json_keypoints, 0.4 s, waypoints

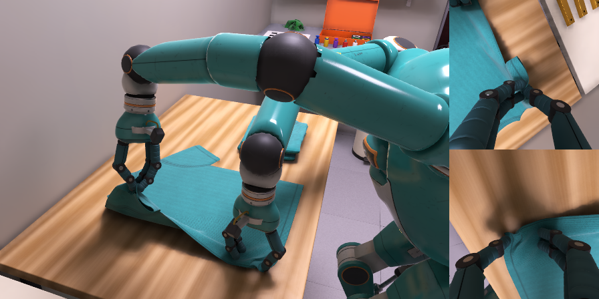R 416 272 18, 1 1 -100, 90 -44 0, 43, tips 0 -31 146, 12 30 147, -12 30 147. L 663 217 127, 5 25 -97, 71 67 22, 0, tips 0 6 147, 12 -5 147, -12 -6 147. Base. Camera 403 811 572, 12 -86 -50, -99 -15 2
{"right": {"points": [414.6, 271.6, 138.2, 387.1, 286.1, 18.0, 444.0, 258.4, 18.3], "thumb": [0.0, -30.7, 145.5], "index": [11.5, 29.9, 146.8], "middle": [-11.5, 29.6, 146.6]}, "left": {"points": [656.6, 186.3, 242.9, 669.8, 223.6, 129.2, 655.6, 210.1, 124.9], "thumb": [0.0, 6.2, 146.5], "index": [11.5, -5.3, 147.4], "middle": [-11.5, -5.6, 147.4]}, "base": [0.0, 0.0, 0.000]}

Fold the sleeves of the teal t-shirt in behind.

{"right": {"points": [419.1, 269.1, 136.1, 397.4, 280.7, 16.1, 441.7, 259.2, 16.1], "thumb": [0.0, -23.0, 145.5], "index": [11.5, 22.5, 146.8], "middle": [-11.5, 22.2, 146.5]}, "left": {"points": [656.7, 186.4, 242.9, 670.0, 223.7, 129.2, 655.8, 210.3, 124.9], "thumb": [0.0, -25.4, 125.9], "index": [11.5, 19.2, 133.7], "middle": [-11.5, 19.1, 133.7]}}
